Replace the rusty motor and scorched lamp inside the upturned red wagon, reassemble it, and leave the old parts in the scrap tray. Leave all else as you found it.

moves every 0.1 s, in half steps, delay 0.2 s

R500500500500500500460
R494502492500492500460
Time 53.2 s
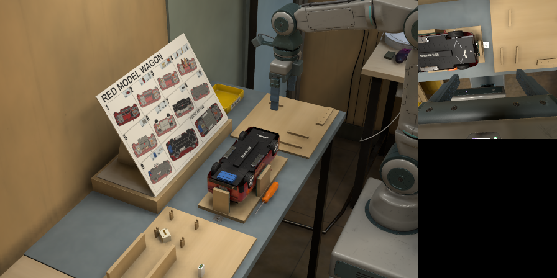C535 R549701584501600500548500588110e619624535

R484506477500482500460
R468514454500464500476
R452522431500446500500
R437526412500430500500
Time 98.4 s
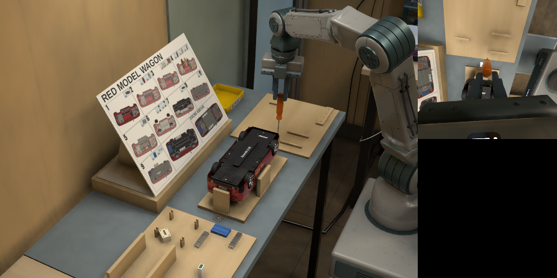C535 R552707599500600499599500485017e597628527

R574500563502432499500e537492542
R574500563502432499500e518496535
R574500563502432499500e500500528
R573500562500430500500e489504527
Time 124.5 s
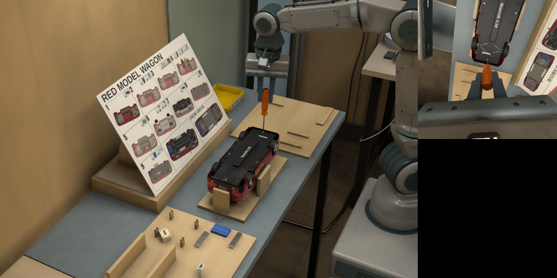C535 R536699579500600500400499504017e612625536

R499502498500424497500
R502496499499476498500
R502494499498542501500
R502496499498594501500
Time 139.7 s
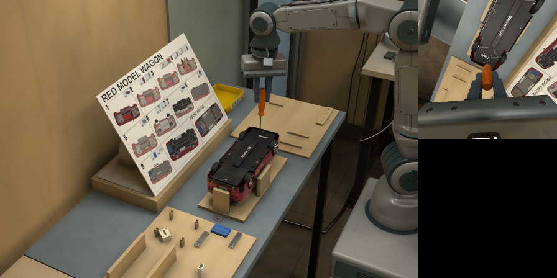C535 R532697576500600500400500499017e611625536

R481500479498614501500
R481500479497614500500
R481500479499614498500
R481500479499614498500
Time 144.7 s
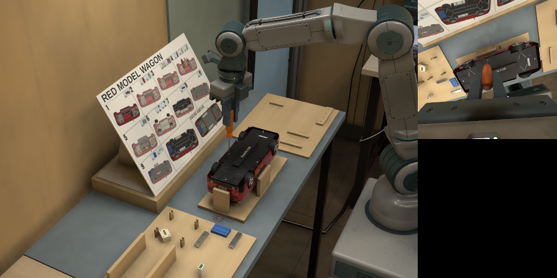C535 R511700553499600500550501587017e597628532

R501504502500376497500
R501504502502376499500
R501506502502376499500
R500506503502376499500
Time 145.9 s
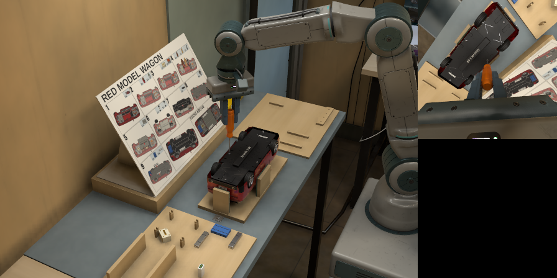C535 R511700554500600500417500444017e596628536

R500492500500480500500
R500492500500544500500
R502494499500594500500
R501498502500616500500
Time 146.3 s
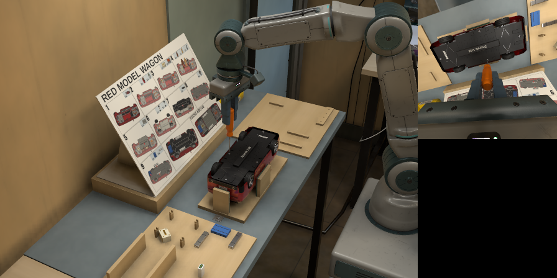C535 R511699554500600500429500430017e597628537

R501500502500622500500
R502500499498622501500e500500487
R503500500498622501500
R503498497498622501500
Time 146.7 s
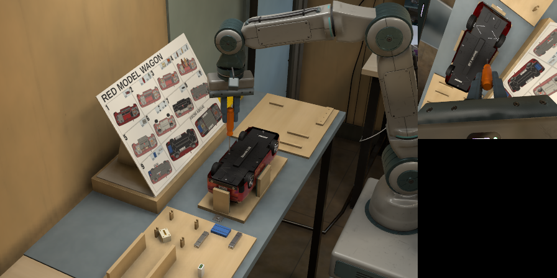C535 R511699554500600500400500509017e597628535

R502500499499622498500
R502500499499622498500
R500500500498624501500
R502500499498624501500
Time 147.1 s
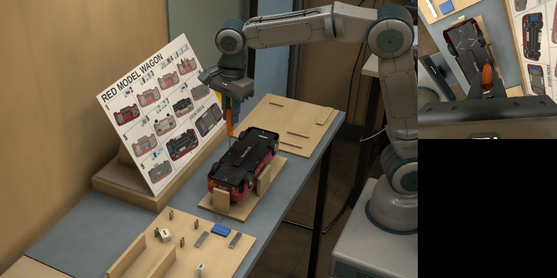C535 R511698553500600500435500576017e597628534

R500500497498622501500
R497500497499622498500
R499500498499622498500
R499500498498622501500
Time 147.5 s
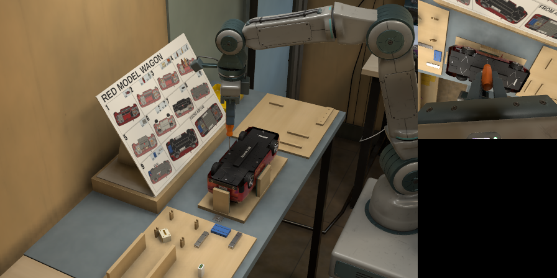C535 R511698553500600500531500595017e597628533

R500500500498624501500
R499498498498624501500
R497500500498622501500e494500487
R498500501500622500500
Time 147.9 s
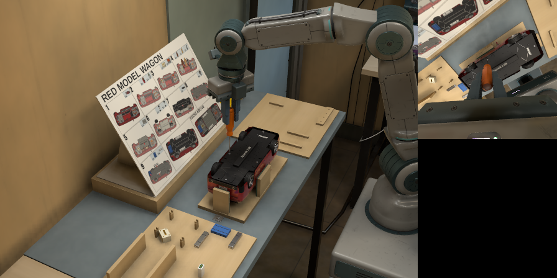C535 R511698553500600500594500535017e596628532

R498500501500622500500
R497500503498622501500
R498500501498624501500
R501500502498624501500
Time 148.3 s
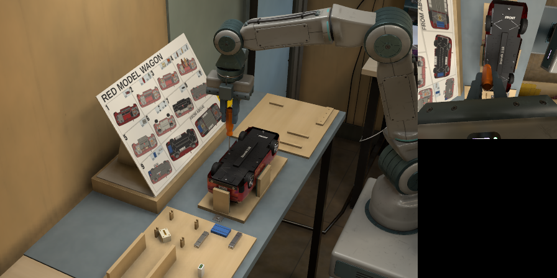C535 R511699553500600500586500449017e595628529

R500502503500614500500
R498506501500572500500
R499508498500520500500
R502506499500456500500
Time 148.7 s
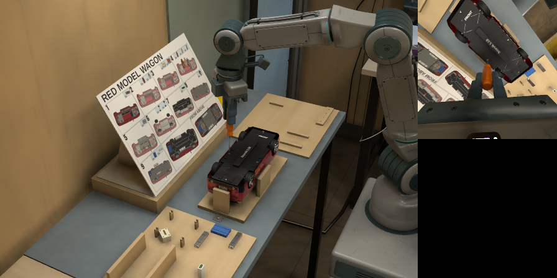C535 R510699553500600500528500404017e594629528

R500504500500406500500
R502504499502382499500
R502504499502376499500
R503504500500374500500
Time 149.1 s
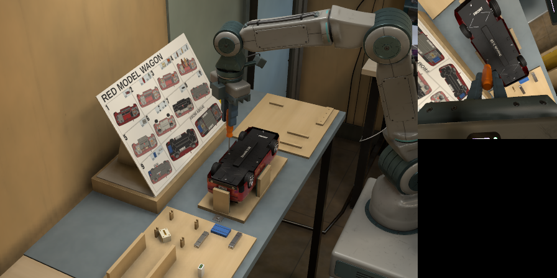C535 R511700553500600500573500432017e595628529

R503504500500376500500
R502504499502376499500
R502504499502376499500
R501504502502376499500
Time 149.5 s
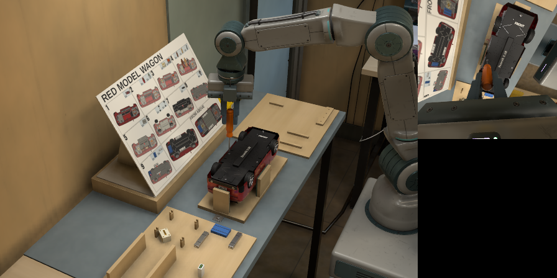C535 R511700553500600500599500515017e596628531

R503504500500376500500
R501504502502376499500
R501504502502374499500
R501504502502374499500
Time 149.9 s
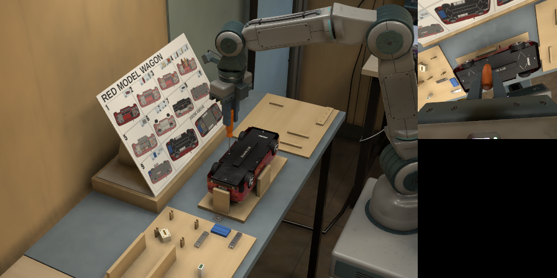C535 R511700553500600500550500586017e597628533

R501504502500376500500
R501504502502376499500e499500498
R500504500502376499500
R500504500502376499500
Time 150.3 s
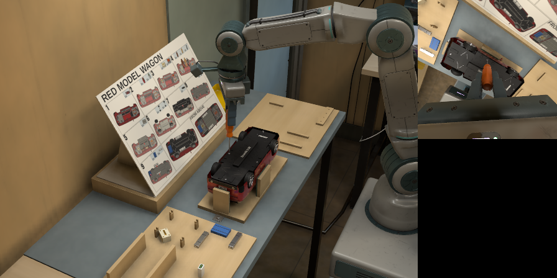C535 R511700553500600500474500597017e597628534

R500504503502376499500
R498504501502376499500
R498504501502376499500
R498504501502376499500
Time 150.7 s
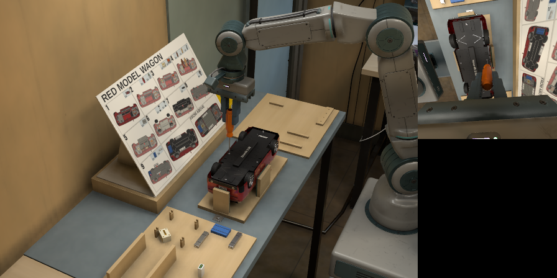C535 R511699554499600500404499530017e597628535

R498504501502374499500
R499504498502374499500
R500504500502384499500
R500504500500426500500
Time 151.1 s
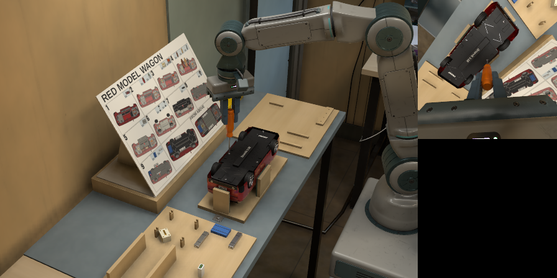C535 R511699554500600500418500443017e597628536

hold
R500504500499494498500
hold
hold
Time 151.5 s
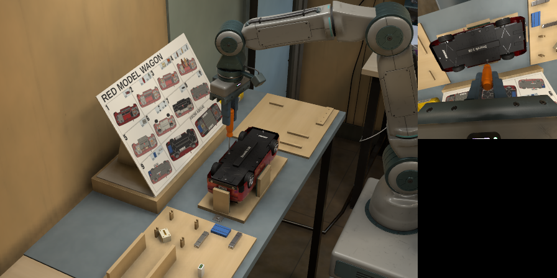C535 R511699554499600500440499420017e597628537

R500498500
R500492500500508500500
R501492502500550500500
R503494500500594500500
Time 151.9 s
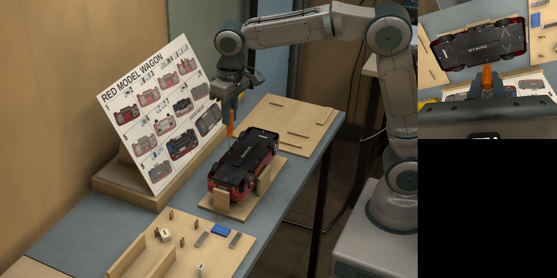C535 R511699554500600500440499420017e597628537

R503498500500618500500
R502500499500622500500
R503500500498622501500
R502500499498622501500
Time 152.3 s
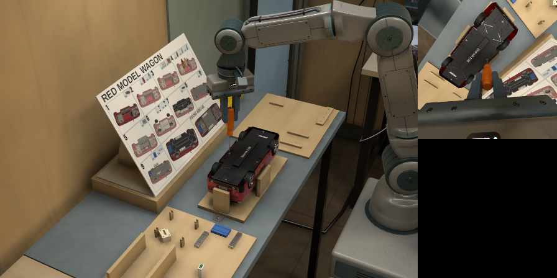C535 R511698554500600500401500486017e597628536

R503498500497624500500
R502500499497622500500
R502500499499622498500e497502487
R500500497500622500500
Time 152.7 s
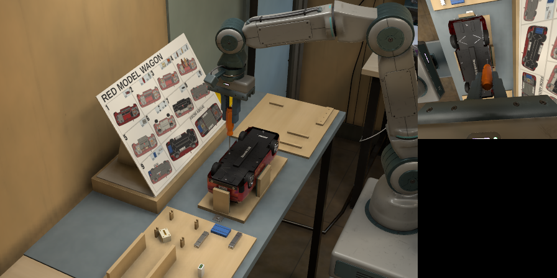C535 R511698554500600500428500569017e597628535

R499500496500622500500
R500500500498624501500
R500500500498624501500
R499500498498622501500
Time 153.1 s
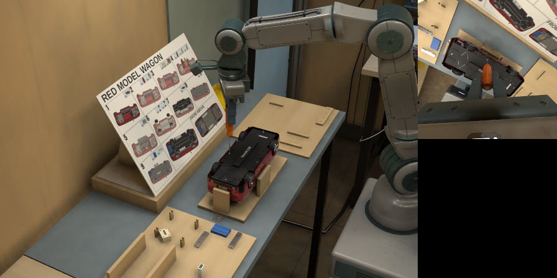C535 R511698553500600500497500600017e597628533

R499500498497622500500
R499500498497622500500
R497498500500624500500
R497498500500624500500
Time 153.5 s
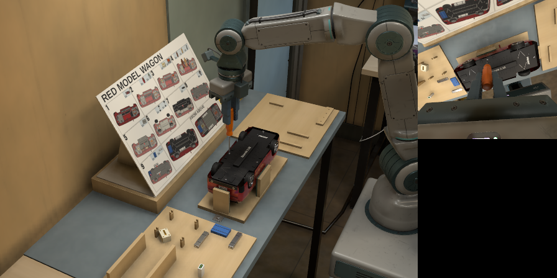C535 R511698553500600499583500555017e596628532

R498500501498622501500
R498500501498622501500
R498500501498622501500
R498500501500622500500e493502485
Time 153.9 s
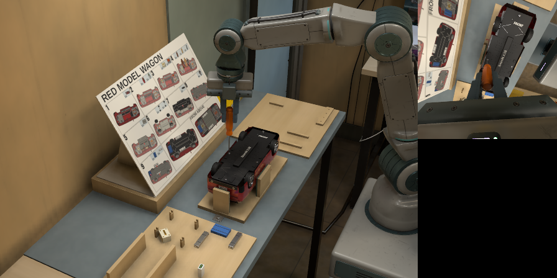C535 R511698553500600500595500469017e596628531

R500502503500624500500
R500502500500616500500
R501506502498574501500
R501508502498518501500
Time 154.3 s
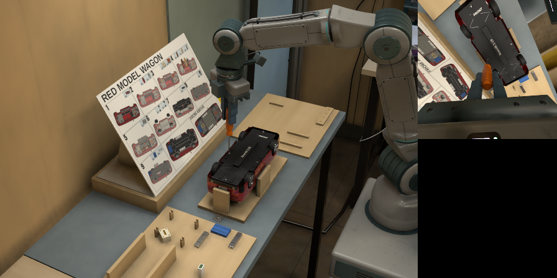C535 R510699553500600500537500407017e594629528

R500506500500454500500
R499504498502406499500
R500504497502382499500
R502504499500376500500
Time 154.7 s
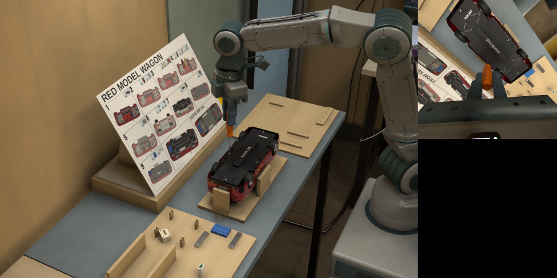C535 R510699553500600500556500417017e595628529

R502504499500374500500
R502504499502374499500
R502504499502376499500
R503504500500376500500
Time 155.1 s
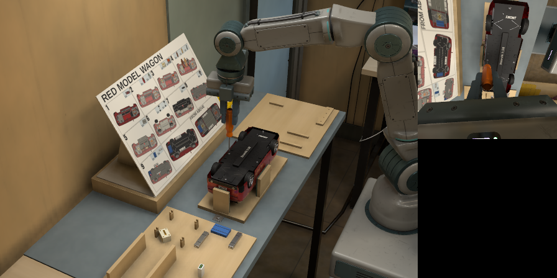C535 R511699553500600500598500481017e595628530

R503504500500374500500
R503504500502374499500
R501504502502376499500
R501504502502376499500
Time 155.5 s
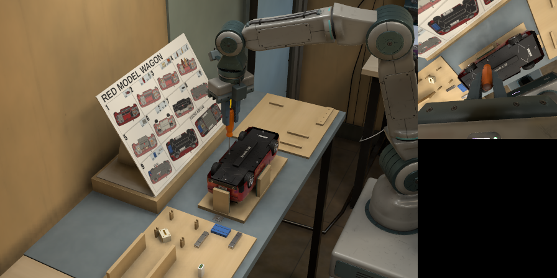C535 R511699553499600500568500573017e597628532

R501504502502374499500
R501504502502374499500
R501504502502376499500
R501504502502376499500
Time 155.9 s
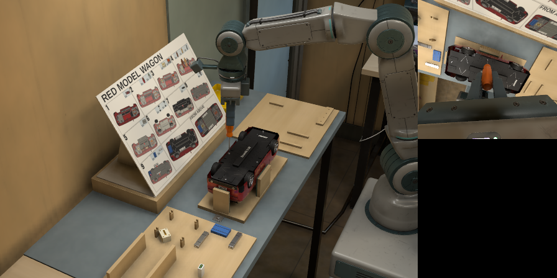C535 R511699553499600500485500599017e597628534

R498504501502374499500
R498504501502374499500
R498504501502376499500
R498504501502376499500e496500498
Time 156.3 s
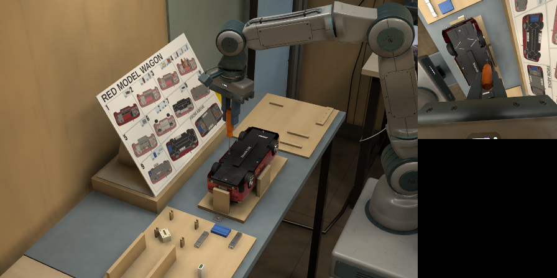C535 R511699554499600500413499550017e597628535

R498504501502374499500
R499504498502374499500
R499504498502376499500
R499502498502384499500
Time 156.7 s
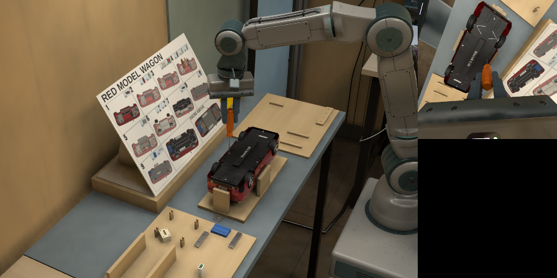C535 R511699554499600500407499463017e597628536

R500496500502424499500
R500492500500478500500
R501492502498544501500
R501496502498594501500
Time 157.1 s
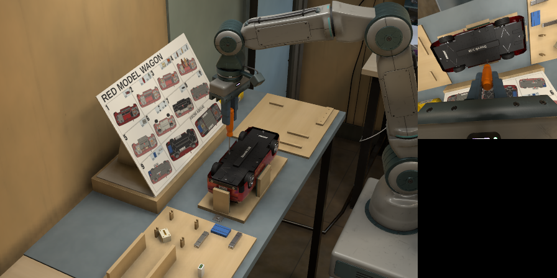C535 R511698554500600500438500421017e597628536

R503498500499616498500
R503500500499622498500
R503500500500622500500
R502500499498622501500
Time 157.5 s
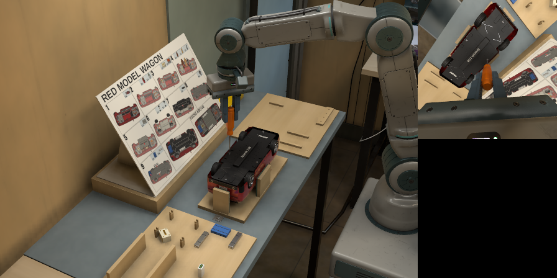C535 R511698554500600500401500486017e597628536

R502498499498622501500
R502500499500624500500
R502500499499624498500
R500500497497622500500
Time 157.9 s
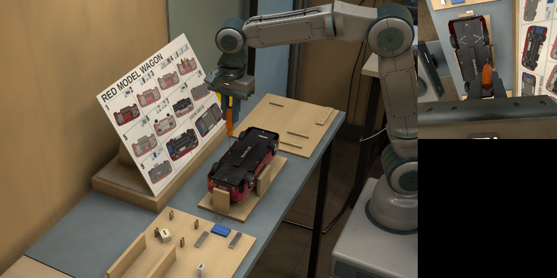C535 R511698554500600500428500569017e597628535

R499500498498622501500
R500500497500622500500
R499500498500622500500
R499500498498624501500e497502487
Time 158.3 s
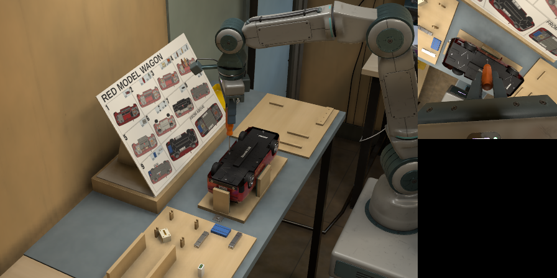C535 R511698553500600500509500600017e597628534

R500498500498624501500
R499498498498622501500
R498500501498622501500
R497500500498622501500
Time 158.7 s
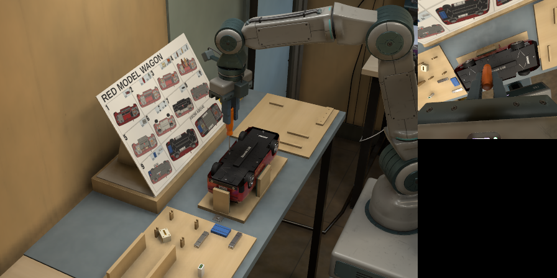C535 R511698553500600500577500564017e596628532

R497500500498622501500
R498500501499624498500
R498500501499624498500
R498500501498622501500
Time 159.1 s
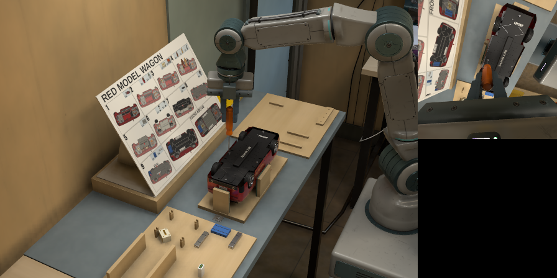C535 R511698553500600500595500469017e595628530

R501502502498622501500
R503502503500614500500
R498502501500574500500
hold
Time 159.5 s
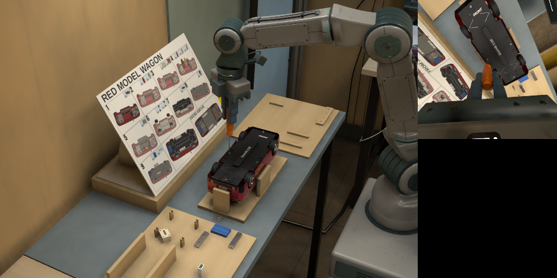C535 R511698553500600500537500407017e595628529

hold
R500498500500500500500
hold
R500500500
R502506499
R502508499500492500500
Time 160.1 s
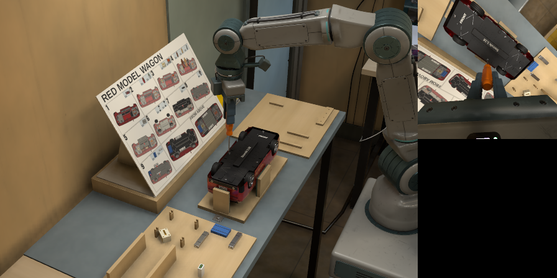C535 R510698553500600500525500403017e595628529

R502506499500450500500
R500504500500406500500
R502504499502382499500
R502504499502376499500
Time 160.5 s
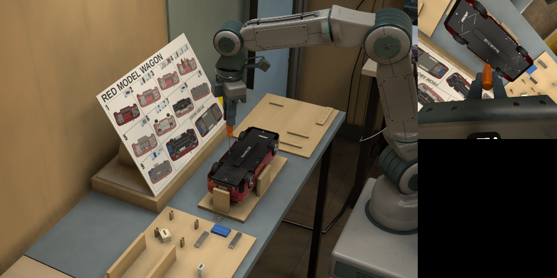C535 R511699553500600500548500412017e595628530

R502504499500376500500
R502504499500378500500
R502504499502376499500
R502502499502376499500e500500500
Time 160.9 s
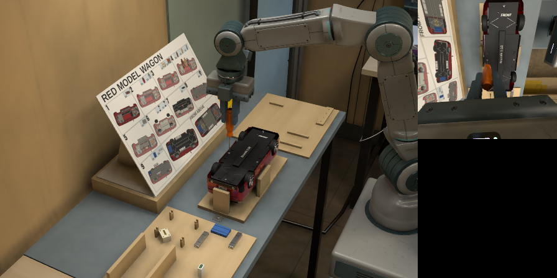C535 R511699553500600500598500481017e596628531

R503504500499376498500
R503504500500376500500
R503504500500376500500
R500504500502378499500
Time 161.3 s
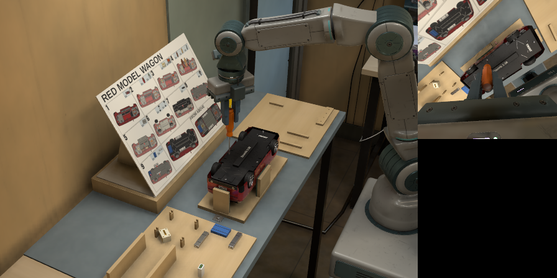C535 R511699553500600500575500566017e597628532

R500504500502378499500
R500504500500376497500
R501504502500376497500
R501504502500376500500
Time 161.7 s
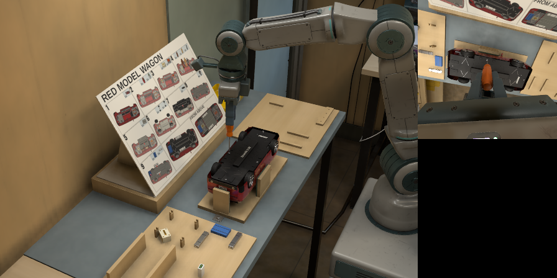C535 R511699553499600500496500600017e597628534

R501504502500376500500
R500504500502378499500
R497504500502378499500
R498504501500376497500
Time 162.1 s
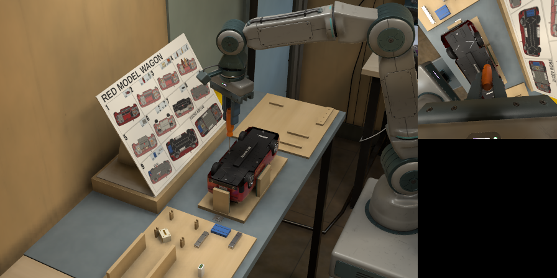C535 R511699554499600500419499559017e597628535

R498504501502376499500
R500504500502376499500
R500504500502376499500
R497502500502386499500
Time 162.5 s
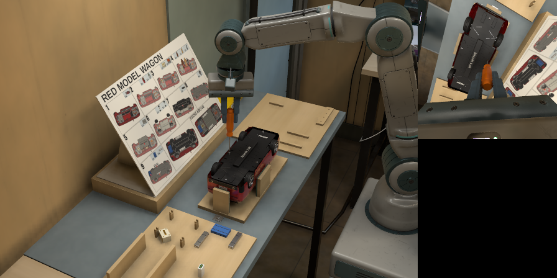C535 R511699554500600500404500474017e597628536

R500498500500428500500
R500492500500480500500
R501490502500544500500
R501494502500594500500
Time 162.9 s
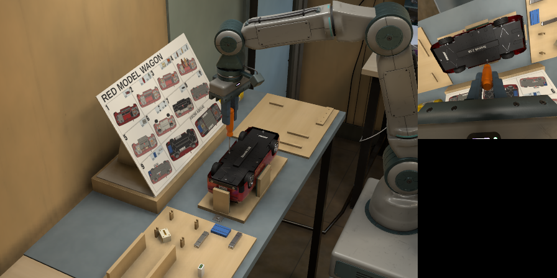C535 R511699553500600500438500421017e597628537

R501500502497618500500
R503500500497622500500e498500488
R502500499500622500500
R503500497500622500500
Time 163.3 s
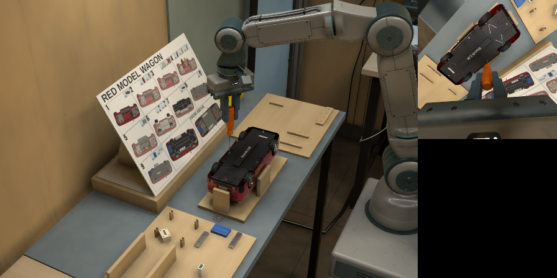C535 R511698554500600500406500465017e597628537

R503500500500622500500
R502500499498622501500
R500500497498624501500
R500500497497624500500
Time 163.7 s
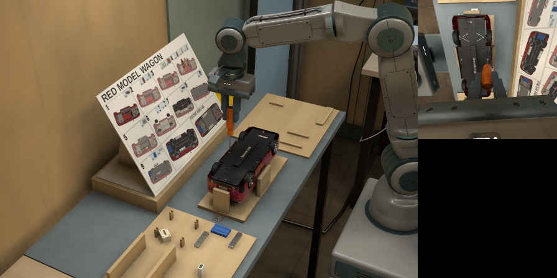C535 R512698554500600500414500551017e597628535

R499500498497622500500
R499500498500622500500
R500498500500622500500
R500498500498622501500
